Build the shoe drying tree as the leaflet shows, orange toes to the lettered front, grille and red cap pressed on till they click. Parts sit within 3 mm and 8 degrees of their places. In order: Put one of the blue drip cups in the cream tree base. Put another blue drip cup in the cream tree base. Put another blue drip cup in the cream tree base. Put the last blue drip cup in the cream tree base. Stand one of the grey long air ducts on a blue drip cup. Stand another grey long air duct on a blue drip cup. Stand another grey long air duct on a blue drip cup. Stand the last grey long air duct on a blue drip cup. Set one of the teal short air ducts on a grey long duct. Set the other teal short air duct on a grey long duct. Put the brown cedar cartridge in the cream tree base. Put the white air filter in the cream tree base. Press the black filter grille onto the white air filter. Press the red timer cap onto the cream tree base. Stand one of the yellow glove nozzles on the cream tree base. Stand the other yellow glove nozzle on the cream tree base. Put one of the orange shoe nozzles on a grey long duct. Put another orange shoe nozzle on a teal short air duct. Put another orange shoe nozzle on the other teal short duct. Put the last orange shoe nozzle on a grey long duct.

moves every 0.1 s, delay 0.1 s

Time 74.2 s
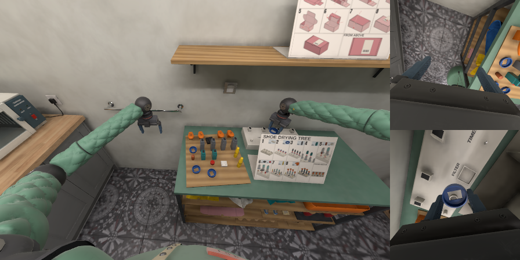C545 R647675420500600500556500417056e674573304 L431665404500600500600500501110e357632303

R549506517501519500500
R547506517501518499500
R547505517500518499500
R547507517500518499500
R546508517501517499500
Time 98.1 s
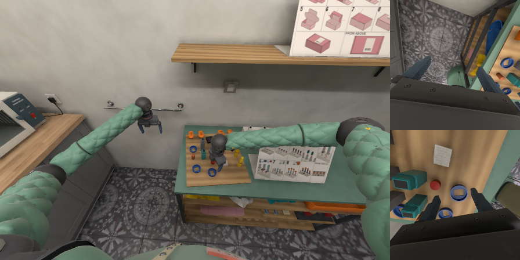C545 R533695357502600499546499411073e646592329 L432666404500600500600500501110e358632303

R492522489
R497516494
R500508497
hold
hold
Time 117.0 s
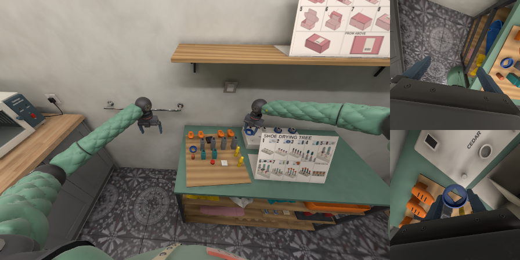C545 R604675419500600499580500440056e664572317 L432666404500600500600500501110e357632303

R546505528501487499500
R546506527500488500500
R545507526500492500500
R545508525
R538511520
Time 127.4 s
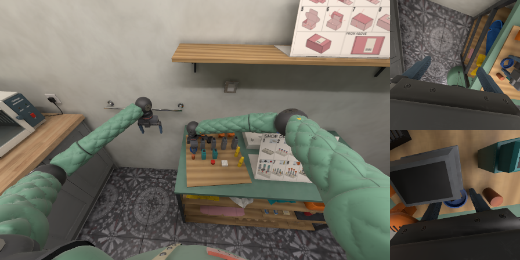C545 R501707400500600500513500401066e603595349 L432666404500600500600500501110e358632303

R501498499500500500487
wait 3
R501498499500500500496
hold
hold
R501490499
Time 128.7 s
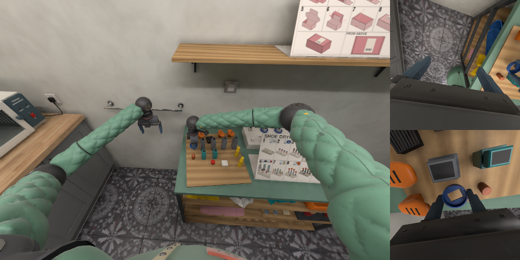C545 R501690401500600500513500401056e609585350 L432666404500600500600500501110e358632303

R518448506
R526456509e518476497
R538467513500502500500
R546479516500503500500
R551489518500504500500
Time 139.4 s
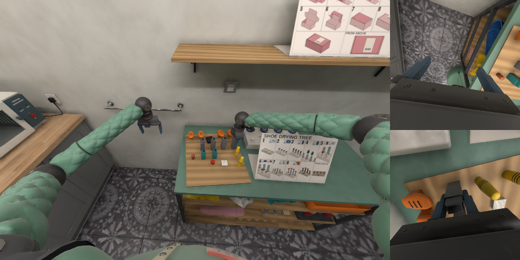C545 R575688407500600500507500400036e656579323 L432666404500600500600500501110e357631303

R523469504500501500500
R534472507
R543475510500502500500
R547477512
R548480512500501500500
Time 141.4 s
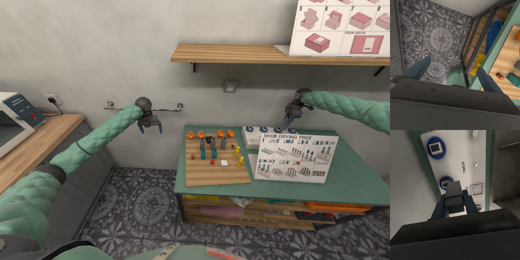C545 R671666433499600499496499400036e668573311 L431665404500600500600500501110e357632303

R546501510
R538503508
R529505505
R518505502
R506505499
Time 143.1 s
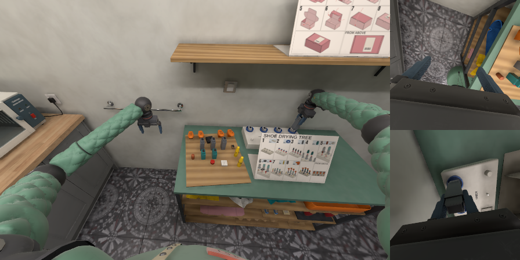C545 R694672439499600499496499400036e657580321 L431665404500600500600500501110e356631303

R499503497
R498503497
R498503497
R498502497
R498502497
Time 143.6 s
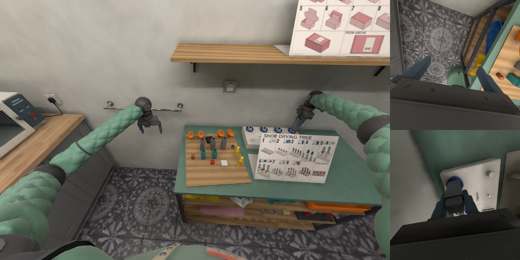C545 R694675438499600499496499400036e656582322 L431665404500600500600500501110e356631303

R498503497
R498503497
R498502497
R498502497
R498501497
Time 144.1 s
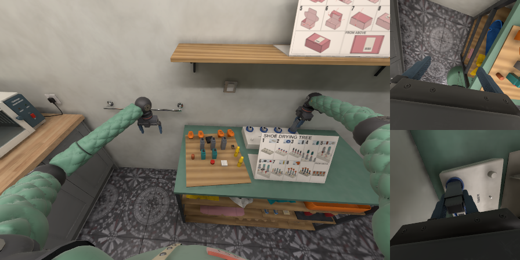C545 R694678438499600499496499400036e655584323 L431665404500600500600500501110e356631303

hold
hold
R498498497500500500517
R498497497
hold
R498495497
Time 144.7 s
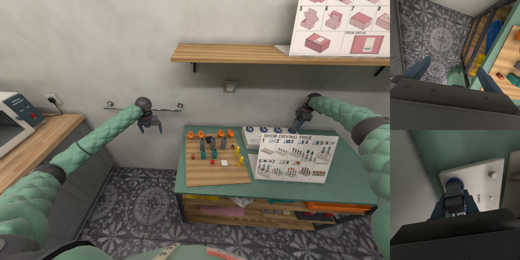C545 R694678439499600499496499400053e655584323 L431665404500600500600500501110e357632303

R498487497
R495477498
R486465499
R474458499
R462464498
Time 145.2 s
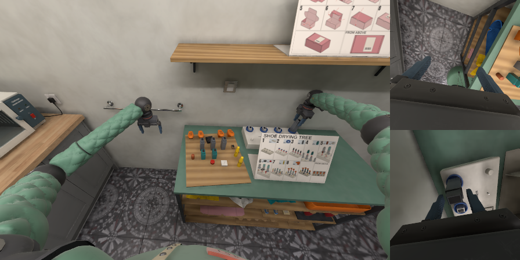C545 R690668438500600499496499400053e662576317 L431665403500600500600500501110e356631303

R451476497e501487500
R445487494e499490503
R445493491
R445498487
R446501485
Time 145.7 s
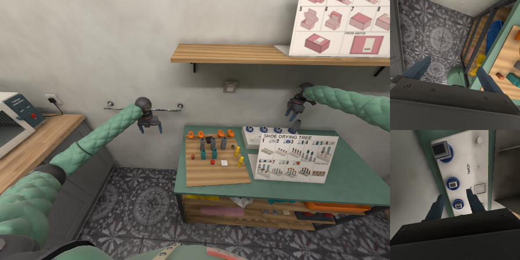C545 R664660436500600499496499400053e668569312 L431666404500600500600500501110e357632303

R446502484
R444503483
R446504483
R445505484e491503510
R445505484e489502513
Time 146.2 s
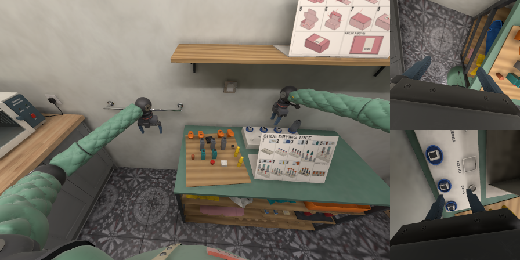C545 R635662427500600499496499400053e670568311 L431666404500600500600500501110e357632303

R446504485500499500500
R445504484500498500500
R447504484500497501500
R446505485500497501500
R446505485500497500500e480505522
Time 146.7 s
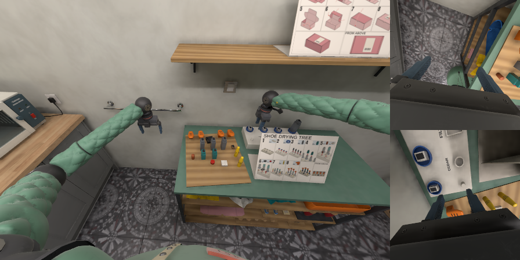C545 R607665419500600499499499400053e666569315 L432666404500600500600500501110e357632303

R446505485500497500500
R446505485500497500500
R447507485500497500500
R448507486500497500500
R448508485500497500500e474509523
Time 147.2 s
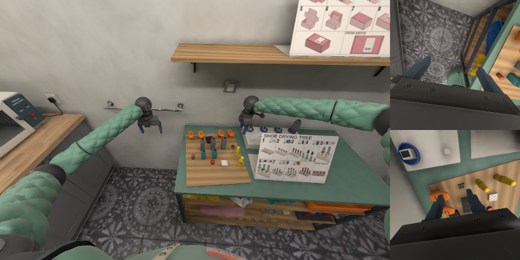C545 R579669412500600500505499400053e658571323 L432666404500600500600500501110e357632303

R451508486501498500500e473508523
R458509489
R467510490500499501500
R480509493
R490507496
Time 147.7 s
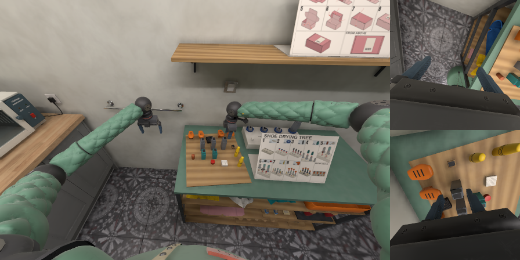C545 R557675406500600500508500400053e649574331 L432666404500600500600500501110e358631303

R497504498
hold
hold
hold
hold
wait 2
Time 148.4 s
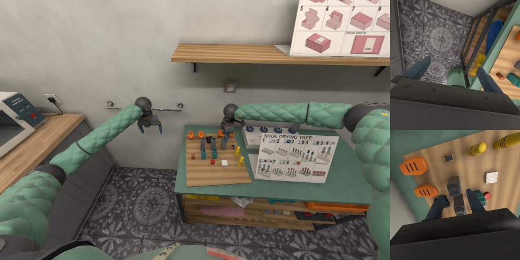C545 R555676405500600500508500400053e648575331 L432666404500600500600500501110e357631303

hold
hold
R502499498
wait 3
R501508499
R502518499
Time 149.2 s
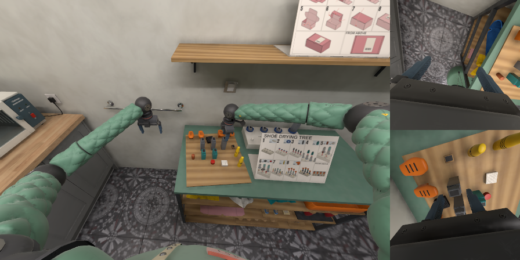C545 R555678405500600500508500400053e648576331 L432665404500600500600500501110e357631303

R502526499
R501529499
R501525498
R501515499
R501506499
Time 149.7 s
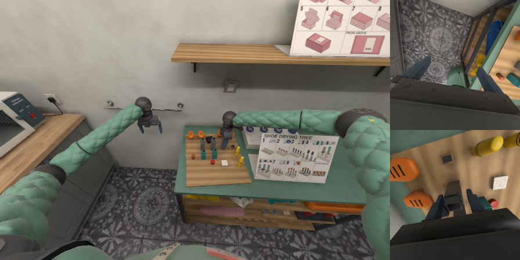C545 R556691405500600500508500400053e645583331 L432666404500600500600500501110e357631303

hold
hold
R501499499500500500475
hold
hold
hold
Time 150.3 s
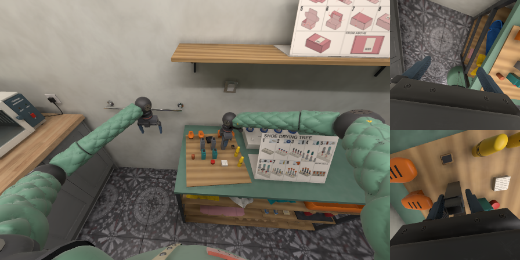C545 R556692405500600500508500400036e645583332 L432666404500600500600500501110e357631303

hold
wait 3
R500484499e497492504
R503470499
R514466502
R528473504500501500500
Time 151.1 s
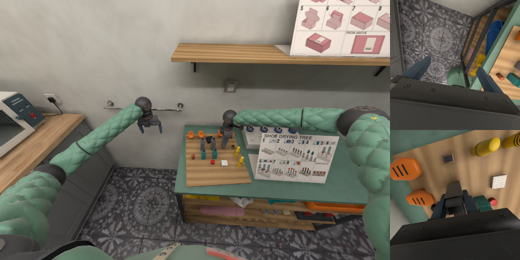C545 R557684405500600500508500400036e648577330 L432665404500600500600500501110e357631303

R540477508500502500500
R549480510500503500500
R552483511500503500500
R552485511500502500500
R551486511500502500500e511494490
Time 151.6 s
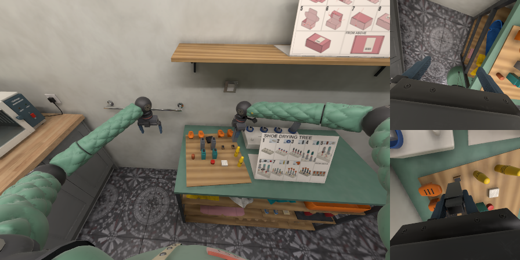C545 R579673411500600500504500400036e660572321 L432665404500600500600500501110e357631303

R552486511500502500500
R552486512500503500500
R551488513
R552488514500502499500
R550490514500502499500
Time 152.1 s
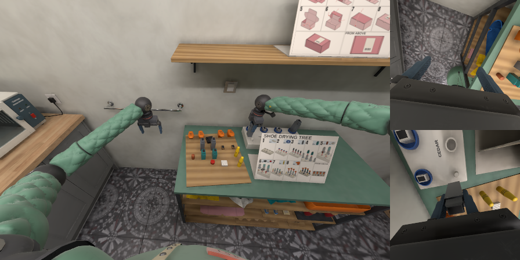C545 R607667419499600499500499400036e667570313 L432666404500600500600500501110e357632303

R552491516501503499500e499501501
R550493516e496501505
R550494517500501500500e493503508
R550495518500501500500e490506512
R550497518
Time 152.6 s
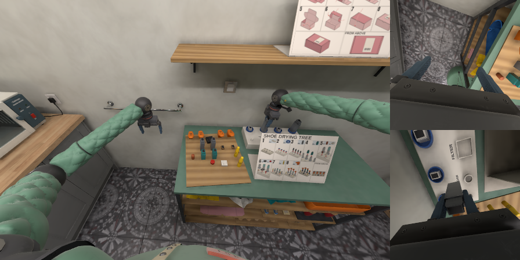C545 R634664428499600499496499400036e669568312 L432665404500600500600500501110e357632303

R550498517
R550501516
R547502515
R539506511
R529509507
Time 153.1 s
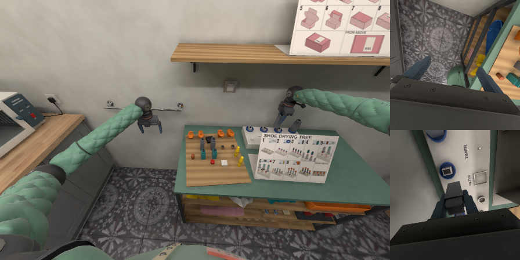C545 R660665438499600499496499400036e665572316 L431665404500600500600500501110e357631303

R516510504
R506507501
R500504499
hold
hold
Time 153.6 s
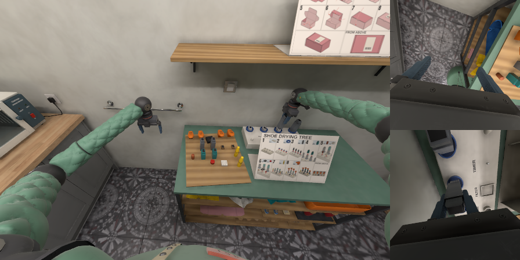C545 R667670440500600500496500400036e662575317 L431665404500600500600500501110e356631303

hold
hold
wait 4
R498496498
R497496498
hold
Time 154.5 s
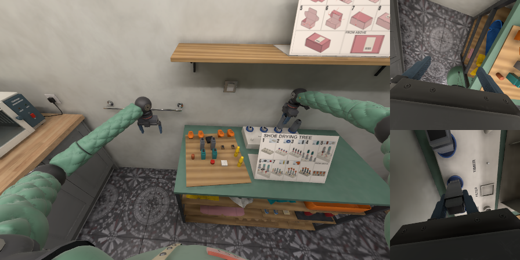C545 R666670440500600500496500400036e663575317 L431665404500600500600500501110e357631303

hold
hold
R499499499
R500501499499500500500
R499503498
R499503498499500500500
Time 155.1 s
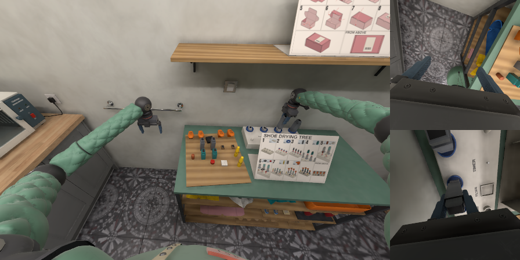C545 R666671440500600499496499400036e662576318 L431665404500600500600500501110e357631303

R500503499
R499503499
R499503498
R499503498
R499503499
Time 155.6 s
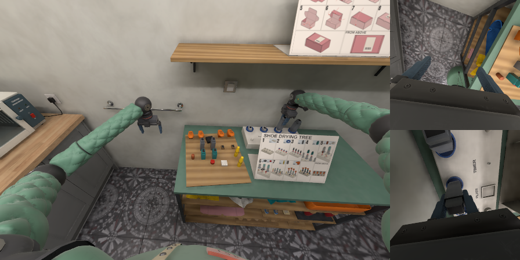C545 R667674440500600498496498400036e661577319 L432665404500600500600500501110e357631303

R498504499
R498504498
R498503498
R499503498
R499502499
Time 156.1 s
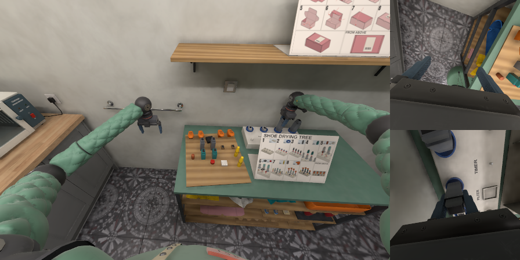C545 R667677440500600498496498400036e660579319 L431665404500600500600500501110e357631303

R499500499
hold
hold
R498498498500500500517
R498497498
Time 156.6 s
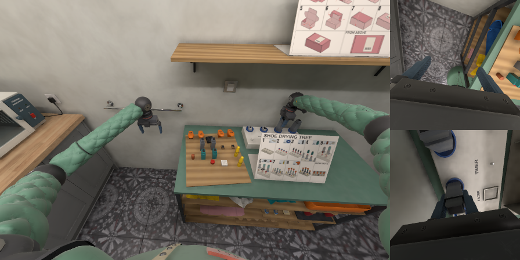C545 R667678440500600498496498400036e659580320 L432665404500600500600500501110e357631303

hold
R499496499
R499488499
R496478499
R489465499
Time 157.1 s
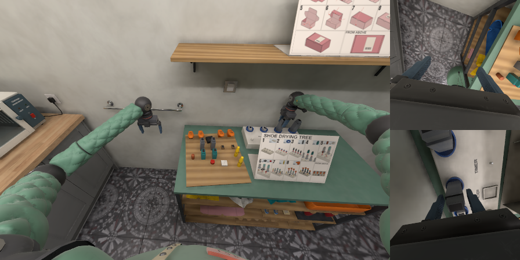C545 R666674440500600498496498400053e661577319 L431665404500600500600500501110e357631303

R479458498e497483507
R466462498e496484506
R454473497e492489510
R448486496500499500500
R447493495
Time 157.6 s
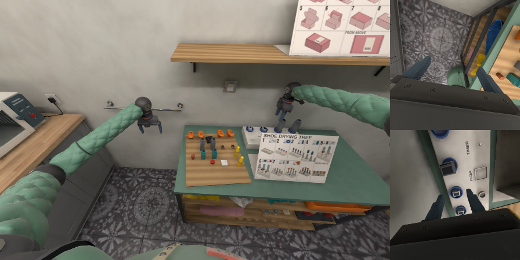C545 R647659439500600499497499400053e664568317 L431665404500600500600500501110e357632303

R446500490500499500500
R447501487500498500500
R448501484
R449501483500499501500e489503512
R448502482500498501500e488502512
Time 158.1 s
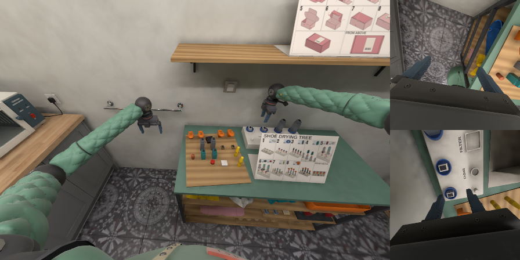C545 R619660432500600499499499400053e663567318 L432665404500600500600500501110e357631303

R449503481e488505512
R449504481500499500500e487505512
R449505480500498500500e485506515
R449503481
R450505480500499500500
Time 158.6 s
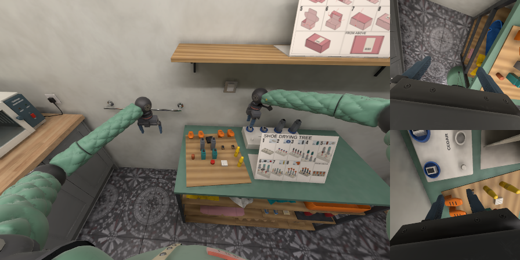C545 R592663422500600499502499400053e660567322 L432665404500600500600500501110e357631303

R449504481500499500500
R450505482500498500500
R449506483500498501500e476509520
R450506483e474508521
R449507483500499500500e473508521
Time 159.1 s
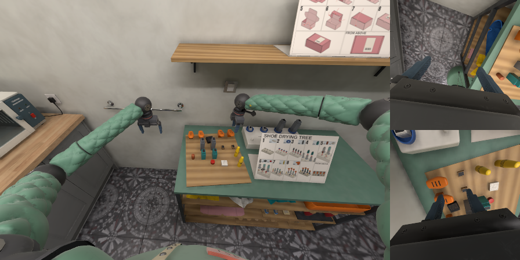C545 R566667413500600499504499400053e652570329 L432666404500600500600500501110e357632303

R448509483500498500500e472511521
R450509485e470512521
R455510486501499500500e471512519
R461511487501499500500
R471512490500499500500
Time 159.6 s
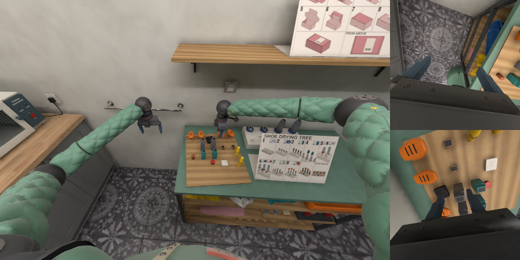C545 R541673405501600500507500400053e639573337 L432666404500600500600500501110e358631303

R483510494
R492508496
R498504497
hold
hold
